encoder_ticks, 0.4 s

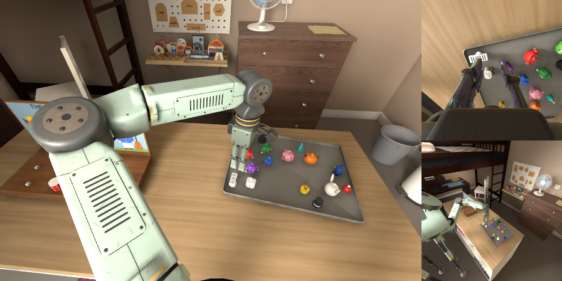R joints -51 107 87 111 73 87 52, 678 -51 886, 0 0 -100, 93 -37 -1, 39. Torso joints 617. Base. Head 5 42. Camera 239 7 1354, 74 6 -67, 9 -100 0
1471,3260,3035,3311,2883,3042,2634,39,617,0,0,2048,2104,2526

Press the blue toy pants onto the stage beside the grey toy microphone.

1676,3244,3081,3130,2901,3049,2663,39,617,0,0,2048,2105,2526
